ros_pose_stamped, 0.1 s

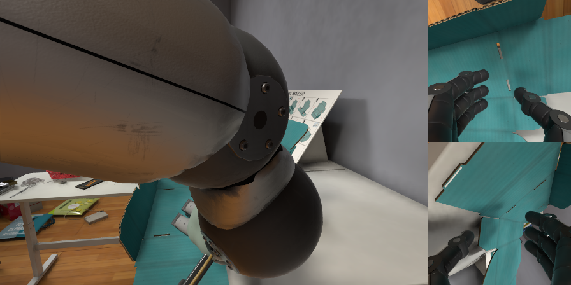R 584 -189 52, 1 80 -61, -78 38 49, 69, tips 0 -44 145, 23 42 147, 0 42 146, -23 43 147. L 522 112 76, 8 -21 -97, 32 93 -17, 34, tips 0 29 145, 23 -23 146, 0 -23 146, -23 -23 147. Base. Camera 538 -509 269, 12 97 -22, 99 -12 -1
right_pose: {position: {x: 0.5837, y: -0.1890, z: 0.0519}, orientation: {x: -0.387, y: 0.808, z: 0.398, w: 0.196}}
right_gripper: {position: 0.0690}
right_thumb: {thumb_x: 0.0000, thumb_y: -0.0444, thumb_z: 0.1452}
right_index: {index_x: 0.0230, index_y: 0.0424, index_z: 0.1466}
right_middle: {middle_x: 0.0000, middle_y: 0.0423, middle_z: 0.1462}
right_ring: {ring_x: -0.0230, ring_y: 0.0426, ring_z: 0.1468}
left_pose: {position: {x: 0.5225, y: 0.1117, z: 0.0762}, orientation: {x: 0.157, y: 0.981, z: -0.098, w: 0.055}}
left_gripper: {position: 0.0340}
left_thumb: {thumb_x: 0.0000, thumb_y: 0.0289, thumb_z: 0.1445}
left_index: {index_x: 0.0230, index_y: -0.0232, index_z: 0.1463}
left_middle: {middle_x: 0.0000, middle_y: -0.0228, middle_z: 0.1462}
left_ring: {ring_x: -0.0230, ring_y: -0.0233, ring_z: 0.1465}
base: {forward: 0.0000, left: 0.0000, turn_left: 0.000}

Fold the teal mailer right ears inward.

right_pose: {position: {x: 0.5886, y: -0.1852, z: 0.0522}, orientation: {x: -0.376, y: 0.799, z: 0.422, w: 0.204}}
right_gripper: {position: 0.0699}
right_thumb: {thumb_x: 0.0000, thumb_y: -0.0449, thumb_z: 0.1452}
right_index: {index_x: 0.0230, index_y: 0.0428, index_z: 0.1466}
right_middle: {middle_x: 0.0000, middle_y: 0.0427, middle_z: 0.1462}
right_ring: {ring_x: -0.0230, ring_y: 0.0430, ring_z: 0.1468}
left_pose: {position: {x: 0.5193, y: 0.0805, z: 0.0676}, orientation: {x: 0.088, y: 0.994, z: -0.057, w: 0.030}}
left_gripper: {position: 0.0299}
left_thumb: {thumb_x: 0.0000, thumb_y: 0.0249, thumb_z: 0.1445}
left_index: {index_x: 0.0230, index_y: -0.0221, index_z: 0.1463}
left_middle: {middle_x: 0.0000, middle_y: -0.0226, middle_z: 0.1462}
left_ring: {ring_x: -0.0230, ring_y: -0.0217, ring_z: 0.1465}
